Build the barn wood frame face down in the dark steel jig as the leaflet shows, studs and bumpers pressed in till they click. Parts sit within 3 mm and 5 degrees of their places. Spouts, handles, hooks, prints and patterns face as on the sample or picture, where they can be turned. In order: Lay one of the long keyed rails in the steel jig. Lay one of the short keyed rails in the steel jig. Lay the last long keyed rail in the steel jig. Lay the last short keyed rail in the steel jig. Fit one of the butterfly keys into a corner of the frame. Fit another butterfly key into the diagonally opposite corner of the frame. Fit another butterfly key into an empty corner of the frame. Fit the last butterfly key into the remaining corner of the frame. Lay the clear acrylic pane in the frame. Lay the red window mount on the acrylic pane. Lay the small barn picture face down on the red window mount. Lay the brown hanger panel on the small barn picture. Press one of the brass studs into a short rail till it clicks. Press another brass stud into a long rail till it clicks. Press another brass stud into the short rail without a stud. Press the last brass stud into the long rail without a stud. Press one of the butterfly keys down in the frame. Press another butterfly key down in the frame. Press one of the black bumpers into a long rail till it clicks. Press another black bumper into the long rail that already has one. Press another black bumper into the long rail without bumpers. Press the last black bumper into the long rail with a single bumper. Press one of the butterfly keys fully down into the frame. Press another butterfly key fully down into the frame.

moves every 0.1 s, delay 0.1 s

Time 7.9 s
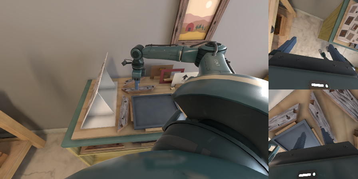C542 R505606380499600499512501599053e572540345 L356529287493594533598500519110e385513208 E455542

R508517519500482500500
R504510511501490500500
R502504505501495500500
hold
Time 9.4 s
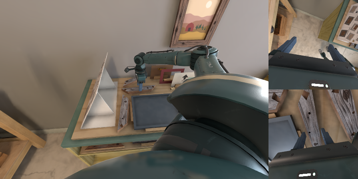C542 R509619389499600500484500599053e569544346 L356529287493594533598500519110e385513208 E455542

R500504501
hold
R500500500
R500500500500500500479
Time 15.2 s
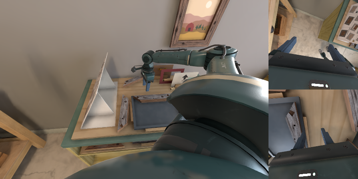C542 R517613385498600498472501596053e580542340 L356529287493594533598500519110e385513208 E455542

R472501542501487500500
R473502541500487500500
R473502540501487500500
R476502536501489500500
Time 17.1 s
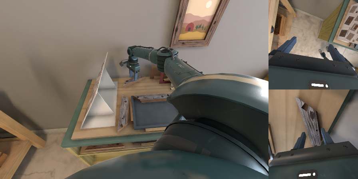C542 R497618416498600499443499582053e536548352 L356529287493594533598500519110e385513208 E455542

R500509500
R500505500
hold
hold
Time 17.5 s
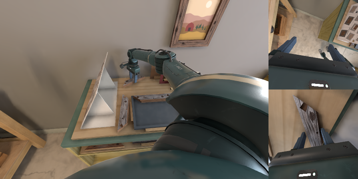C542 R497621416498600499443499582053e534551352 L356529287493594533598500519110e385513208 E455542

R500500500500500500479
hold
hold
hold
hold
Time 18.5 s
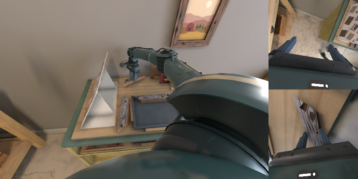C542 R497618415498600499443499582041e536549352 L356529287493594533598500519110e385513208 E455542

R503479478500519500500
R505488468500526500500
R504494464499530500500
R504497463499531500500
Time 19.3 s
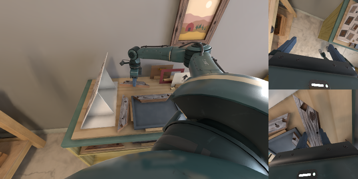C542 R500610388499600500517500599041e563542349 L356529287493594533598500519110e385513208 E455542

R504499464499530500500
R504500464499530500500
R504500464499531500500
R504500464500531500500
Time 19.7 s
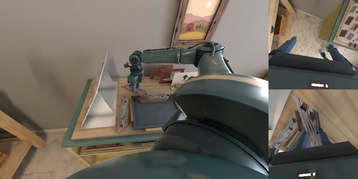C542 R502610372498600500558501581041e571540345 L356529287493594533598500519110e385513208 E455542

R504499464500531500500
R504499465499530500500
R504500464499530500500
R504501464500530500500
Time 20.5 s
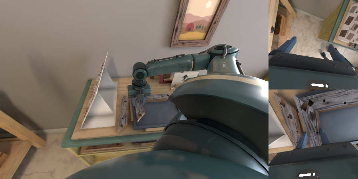C542 R506611344499600500599501512041e580541340 L356529287493594533598500519110e385513208 E455542

R500507499500501500500
hold
hold
R500499500
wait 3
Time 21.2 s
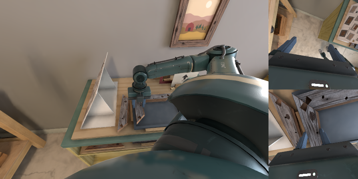C542 R506614343499600500600501509041e580542340 L356529287493594533598500519110e385513208 E455542

R500501499499500500500
R500503499498500500500
R500506499
R500508499499500500500
R500508500
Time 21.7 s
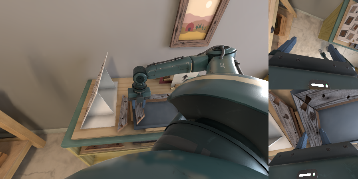C542 R506615343499600498600501509041e580542340 L356529287493594533598500519110e385513208 E455542

R500506501499500500500
R500504502
R500503502
R499503501501500500500
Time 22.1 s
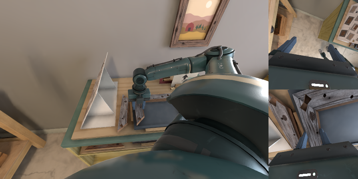C542 R506618343499600497600501509041e579543341 L356529287493594533598500519110e385513208 E455542

R499504500502500500500
R500504500502500500500
R500503499502500500500
hold
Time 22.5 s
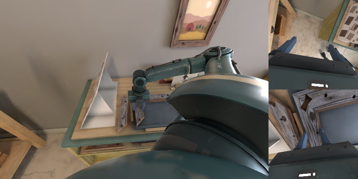C542 R506620343499600499600501509041e579543341 L356529287493594533598500519110e385513208 E455542

hold
R500500500
hold
R500500500500500500511
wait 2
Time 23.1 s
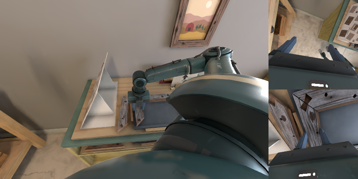C542 R506620343499600500600501509044e578543341 L356529287493594533598500519110e385513208 E455542

hold
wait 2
R500497500
R500493500
R500488500
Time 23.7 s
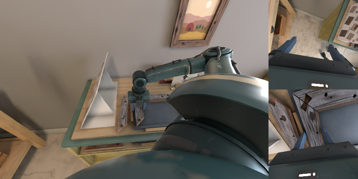C542 R506620343499600500600501509052e579543341 L356529287493594533598500519110e385513208 E455542

R500484500
R500486501
R500491500
R500496500
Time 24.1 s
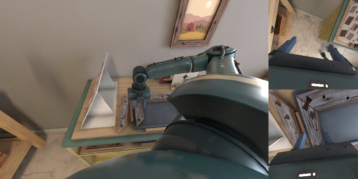C542 R506614343499600500600501509052e580542340 L356529287493594533598500519110e385513208 E455542

hold
R500500500
hold
B500500499
B497501490
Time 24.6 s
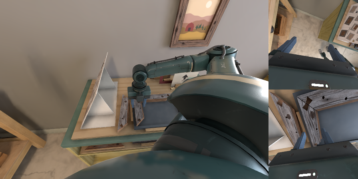C542 R506613343499600500600501509052e580542340 L356529287493594533598500519110e385513208 E455542

R500500500 B493504473
B489507455
B487509443
B486509440
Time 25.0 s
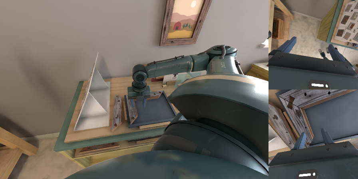C542 R506613343499600500600501509052e577542343 L356529287493594533598500519110e385513207 E455542

B486508442
B489507451
B492505467
B497502486
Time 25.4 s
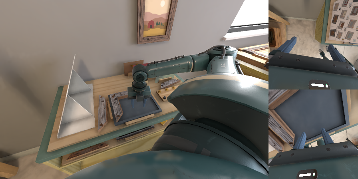C542 R506613343499600500600501509052e578542342 L356529287493594533598500519110e385513207 E455542

hold
hold
hold
hold
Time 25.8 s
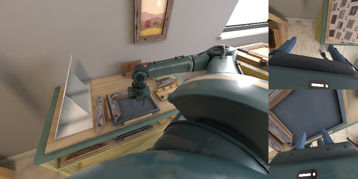C542 R506613343499600500600501509052e580542340 L356529287493594533598500519110e385513208 E455542

R495500500
R487500500500499500500
R476501500500498500500
R466501500500497500500
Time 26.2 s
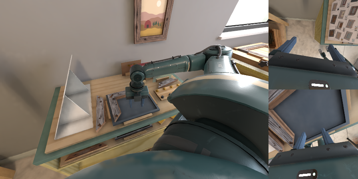C542 R502613343499600500599501510052e577542342 L356529287493594533598500519110e385513208 E455542

R457501499500496500500
R450501499500496500500
R448501499500496500500
R449501500500495500500
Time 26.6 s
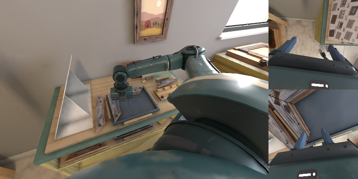C542 R482613343500600500599500516052e560545349 L356529287493594533598500519110e385513208 E455542

R449501500500495500500e448503506
R449501499500496501500e449502502
R454501500500496501500e456502499
R461501500500496501500e462503497
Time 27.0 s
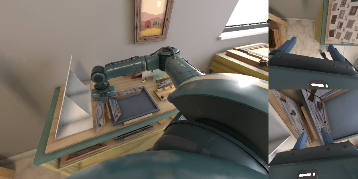C542 R460614342500600499597500523052e537547352 L356529287493594533598500519110e385513208 E455542

R474500500e474501497
R484499500
R493500500
hold
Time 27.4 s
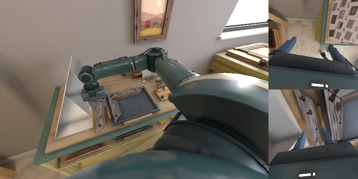C542 R450614342500600499597501525052e525547351 L356529287493594533598500519110e385513208 E455542

R500500500500499500500
hold
hold
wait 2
R501504500
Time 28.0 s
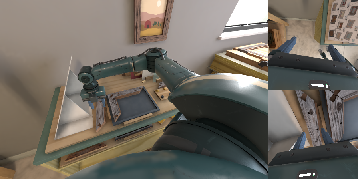C542 R449614342500600499597501526052e524547351 L356529287493594533598500519110e385513208 E455542

R501508500
R501512500
R501514500501500500500
R501513499
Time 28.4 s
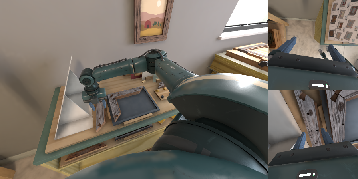C542 R450618342500600499597501526052e524549351 L356529287493594533598500519110e385513208 E455542

R500510500500500500500
R500505500
hold
R500500500500500500479
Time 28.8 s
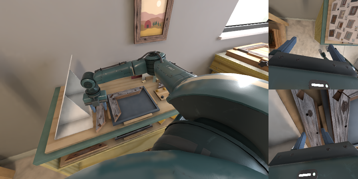C542 R450621342500600500597500526052e524551350 L356529287493594533598500519110e385513208 E455542

hold
hold
hold
hold
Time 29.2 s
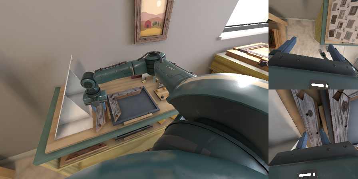C542 R450621342500600500597500526042e524551351 L356529287493594533598500519110e385513208 E455542

hold
R500495500
R501488500500499500500
R505479500500495500500
R512474499500489500500
R521478499500481500500
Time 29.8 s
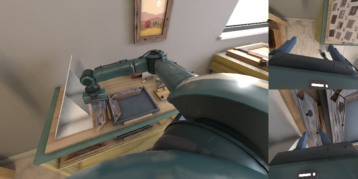C542 R451617342500600500596500529042e525549351 L356529287493594533598500519110e385513208 E455542

R529488498500474500500
R533494498500470500500e531493502
R534497498500469499500e533492501
R533498498500470499500
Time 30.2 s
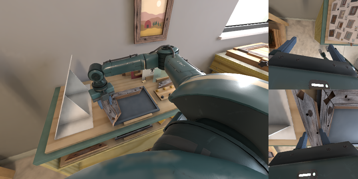C542 R463610341499600500579501562042e537545352 L356529287493594533598500519110e385513208 E455542

R533499498500469500500
R534500498499469500500
R534500498499469499500
R533499498500470499500
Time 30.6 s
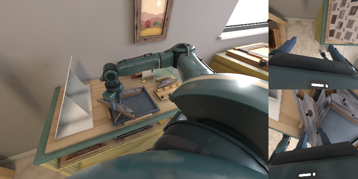C542 R477610341499600500542501591042e552543351 L356529287493594533598500519110e385513208 E455542

R533499498500469500500
R533500498500469500500
R533501499500470500500
R529502499500473500500
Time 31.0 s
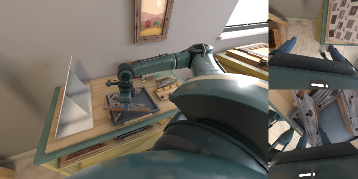C542 R492610340499600499497500600042e567543347 L356529287493594533598500519110e385513208 E455542

R524504498500478500500
R515507499500486499500
R506508500500494499500
R501506500
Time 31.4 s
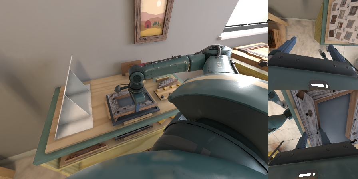C542 R502612340499600499465500594042e577542342 L356529287493594533598500519110e385513208 E455542

hold
hold
hold
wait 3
R500501499501500500500
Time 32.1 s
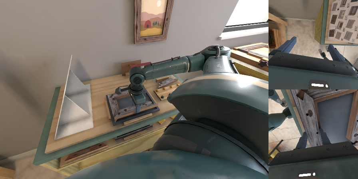C542 R503614340499600499464500593042e577542342 L356529287493594533598500519110e385513208 E455542

R500502499501500499500
R500505499
R500507500500500499500
R500508500
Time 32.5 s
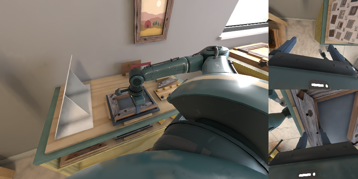C542 R503615339501600500464500593042e576543343 L356529287493594533598500519110e385513208 E455542

R500506500
R499504500
R498503499
R499503499
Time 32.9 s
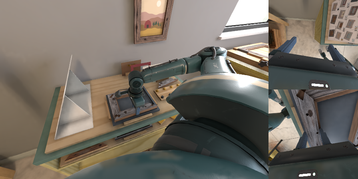C542 R502618339501600500464500593042e575544343 L356529287493594533598500519110e385513208 E455542

R500504499500500501500
R500504500500500502500
R501503500
hold
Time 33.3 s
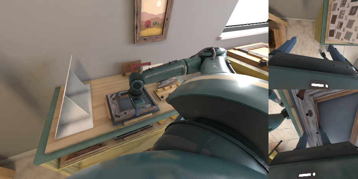C542 R502620339499600500464500593042e575544343 L356529287493594533598500519110e385513208 E455542

hold
hold
R500500500499500500511
hold
hold
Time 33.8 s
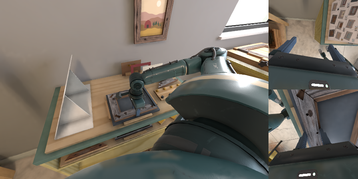C542 R502620339499600500464500593047e575544343 L356529287493594533598500519110e385513208 E455542

hold
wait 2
R500496500
R501490501
R506485507501499500500
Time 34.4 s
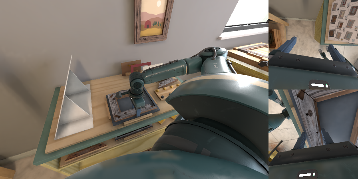C542 R502619339499600499464500593053e576544343 L356529287493594533598500519110e385513208 E455542

R514484515502499499500
R522488526502499497500
R529495534502498496500
R532499537503497497500
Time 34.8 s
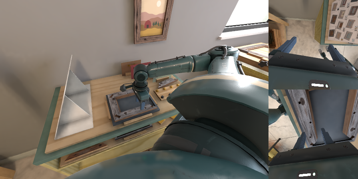C542 R509613348501600502462499593053e581542340 L356529287493594533598500519110e385513208 E455542

R533500537503497497500
R534500538503497496500
R534501538503498496500
R533501538504498496500
